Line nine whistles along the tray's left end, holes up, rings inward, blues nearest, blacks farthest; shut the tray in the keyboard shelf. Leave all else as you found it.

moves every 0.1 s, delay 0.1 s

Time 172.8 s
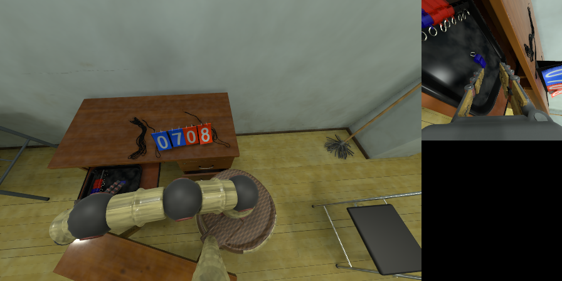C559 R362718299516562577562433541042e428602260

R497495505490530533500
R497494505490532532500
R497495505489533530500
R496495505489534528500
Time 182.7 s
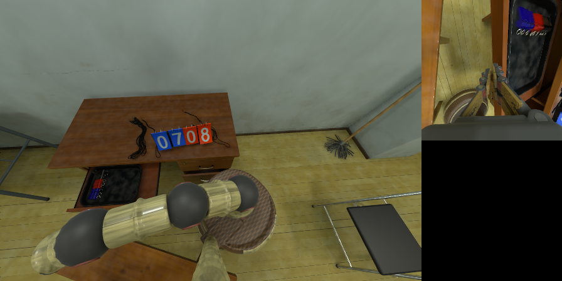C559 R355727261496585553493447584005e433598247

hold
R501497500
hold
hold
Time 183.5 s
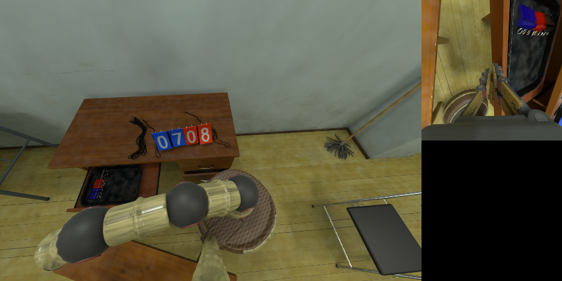C559 R354729263495585553493447585005e433599249

R499498525
R499498536
R499500545
R498500553
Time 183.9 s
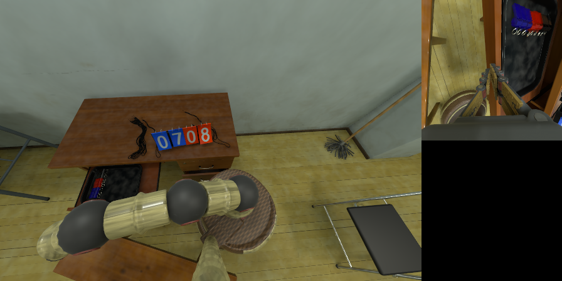C559 R353728273495585552494447585005e431597257

R498500554
R498500553
R498500551
R498500551
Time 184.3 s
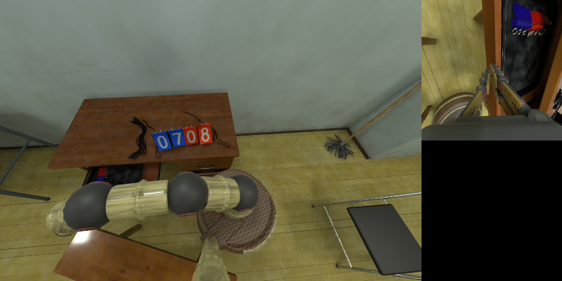C559 R352728292496585552494448585005e430596267

R498500552
R498500552
R498500550
R498500545
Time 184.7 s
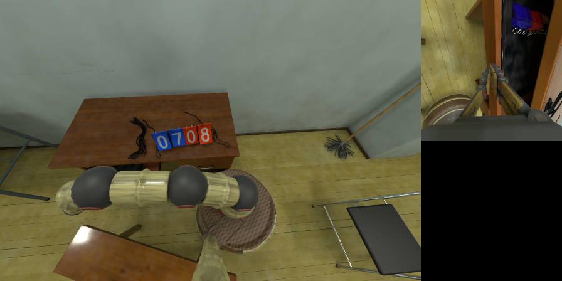C559 R350728310496585552493448585005e429596277

R498500539
R499500532
R499500525
R500500518
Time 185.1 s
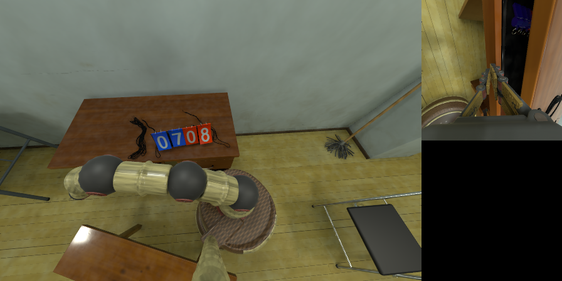C559 R349728323496585552493448585005e429597284

R500500512
R501500508
R501500506
hold
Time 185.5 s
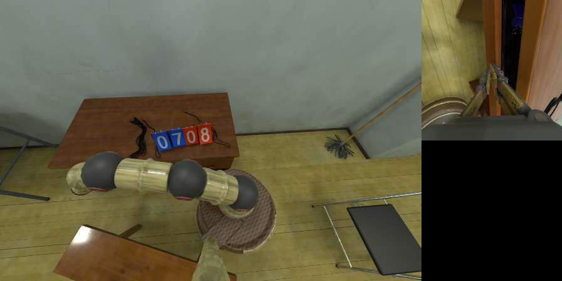C559 R349728326496585552493447585005e429597285

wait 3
R501500505
R501500507
R501500508
R501500509
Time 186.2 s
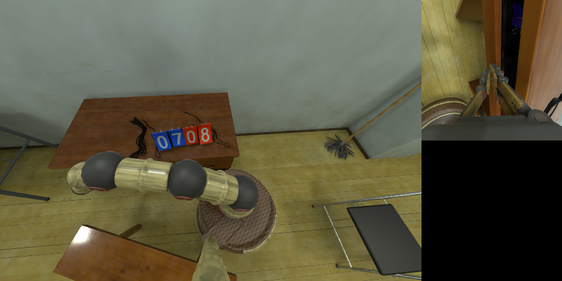C559 R349728327496585553493447585005e429597285

R501500510
R501500511
R501500510
R501500510
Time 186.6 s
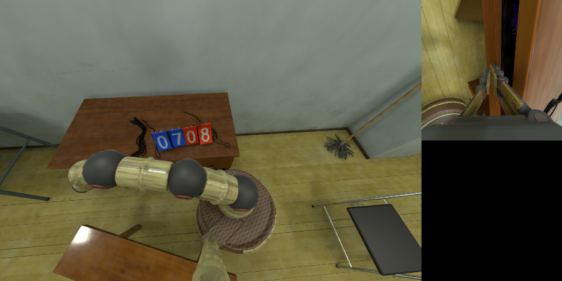C559 R349728329496585552493447585005e429598286

R501500510
R501500511
R501500510
R501500510
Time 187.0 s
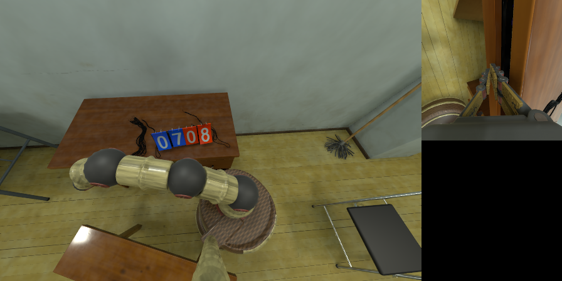C559 R349728332496585553493447585005e429598288

R501500509
R501500510
R500500512
R501499500500500500500
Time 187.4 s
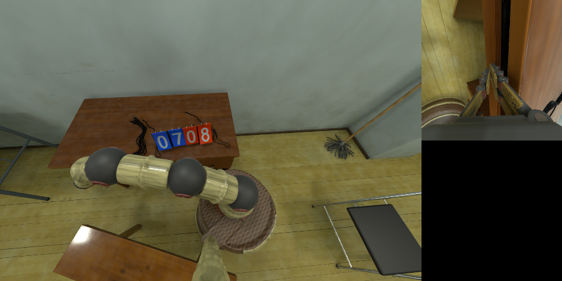C559 R348728333496585552494448585005e429598289

hold
hold
hold
hold
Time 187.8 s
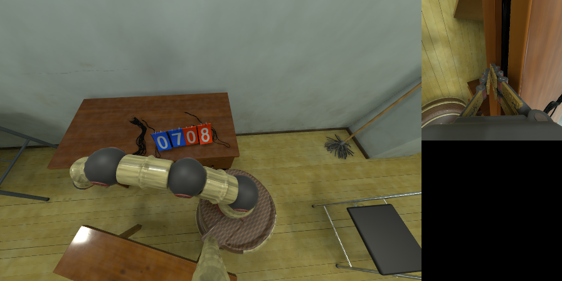C559 R349728332496585552493448585004e429598288

hold
R502498495
R503495486
R503491474501502502500
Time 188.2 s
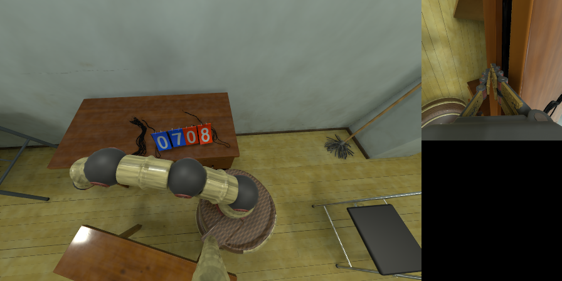C559 R349728330496585552493448585005e429598287

R503486468500507505540
R503487472498519511540
R503489483496530517540
R502491491494538521540
